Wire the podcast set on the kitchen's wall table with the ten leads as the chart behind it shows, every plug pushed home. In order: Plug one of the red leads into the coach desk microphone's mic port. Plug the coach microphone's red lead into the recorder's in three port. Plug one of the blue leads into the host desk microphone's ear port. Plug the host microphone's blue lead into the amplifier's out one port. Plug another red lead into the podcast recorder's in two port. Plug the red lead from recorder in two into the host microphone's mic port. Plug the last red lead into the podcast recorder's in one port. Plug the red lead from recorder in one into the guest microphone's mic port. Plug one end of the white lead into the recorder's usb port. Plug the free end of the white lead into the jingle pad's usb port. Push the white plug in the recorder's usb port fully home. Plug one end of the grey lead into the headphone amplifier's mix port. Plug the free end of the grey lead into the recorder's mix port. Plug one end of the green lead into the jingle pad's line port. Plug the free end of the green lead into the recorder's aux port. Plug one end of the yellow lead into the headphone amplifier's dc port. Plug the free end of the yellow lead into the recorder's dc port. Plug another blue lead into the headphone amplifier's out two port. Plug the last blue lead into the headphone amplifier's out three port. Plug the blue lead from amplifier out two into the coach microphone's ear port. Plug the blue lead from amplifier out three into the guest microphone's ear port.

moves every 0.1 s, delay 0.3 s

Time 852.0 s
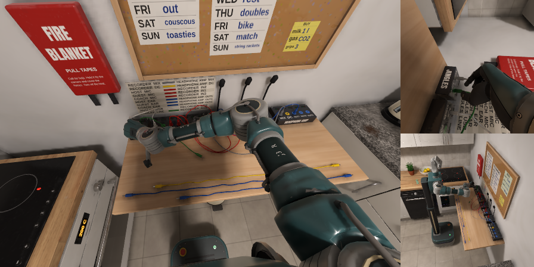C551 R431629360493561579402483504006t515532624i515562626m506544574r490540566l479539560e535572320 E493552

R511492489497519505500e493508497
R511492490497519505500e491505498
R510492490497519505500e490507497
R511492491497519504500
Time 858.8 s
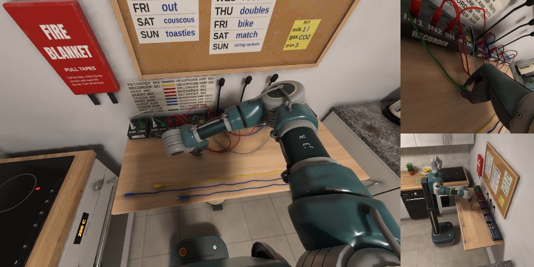C551 R498641337515598492550499586000t515536624i516557626m507544563r490541557l479541552e553560322 E493552

R468481497504484500500t502509497i501491497r500502499
R462490497504484500500
R459496497504484499500
R458499498504484499500e469498500
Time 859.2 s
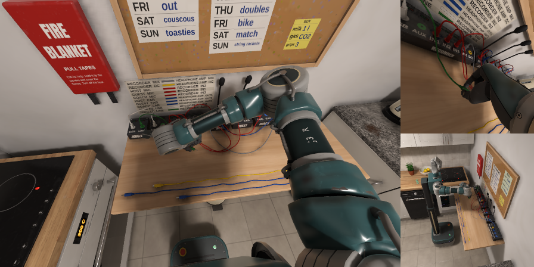C551 R488629336516599500530495595000t515536624i516557626m507545563r490542556l478542551e547550323 E493552

R459500499504483500500e472497499
R464500506504483500500e481496499
R473500515504484500500e489496499
R482499526505484500500
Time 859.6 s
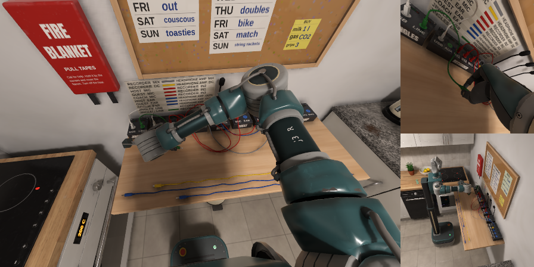C551 R473628336517598508510490599000t516536624i516557626m507545563r490543556l478542551e538550323 E493552

R489499535505484501500
R494500539504484501500
R497500541504484500500e523511502
R497501538504485500500e519511501
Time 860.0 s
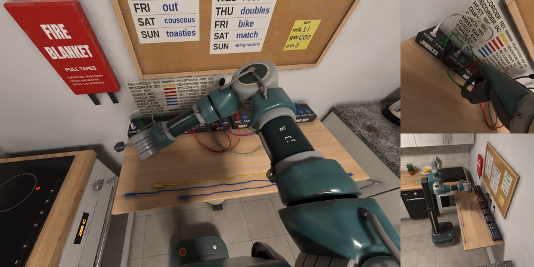C551 R463629346513597518484484597000t516536624i516557626m507545563r490543556l478542551e534548323 E493552

R498505532504487500500e512509501
R497506523503490501500e506504501
R498507512e503505500
R499505505501498500500
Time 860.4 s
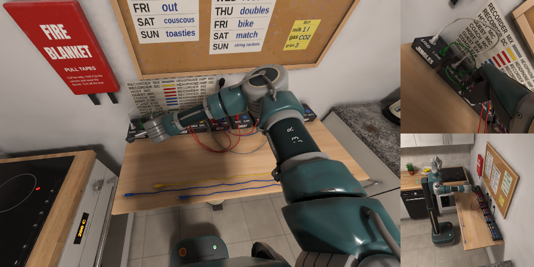C551 R461629362509596525464480591000t516536624i516557626m507545563r490543556l478542551e540551323 E493552

hold
hold
R500500498500500501500
hold
